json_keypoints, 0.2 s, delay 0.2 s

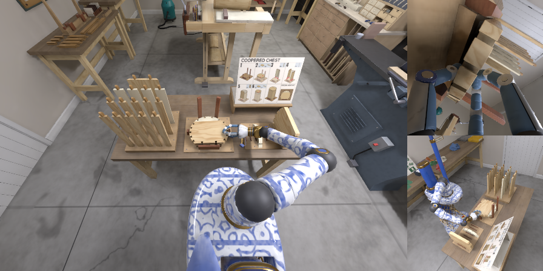R 513 12 53, 20 94 -27, 9 26 96, 14, tips 0 -32 147, 7 4 144, -3 4 145. Base. Head 0 58. Camera 9 151 808, 53 0 -85, 0 -100 0
{"arm": {"points": [488.7, -101.2, 86.1, 511.0, 7.3, 37.0, 514.1, 16.2, 70.0], "thumb": [0.0, -32.4, 146.6], "index": [6.7, 4.1, 144.3], "middle": [-2.6, 4.4, 144.8]}, "base": [0.0, 0.0, 0.000], "head": [0.001, 1.013]}

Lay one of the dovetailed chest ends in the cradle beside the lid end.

{"arm": {"points": [492.2, -94.6, 86.9, 510.8, 5.6, 20.3, 516.2, 21.3, 58.3], "thumb": [0.0, -3.6, 133.8], "index": [-21.3, -11.8, 120.0], "middle": [24.4, -13.7, 117.5]}}
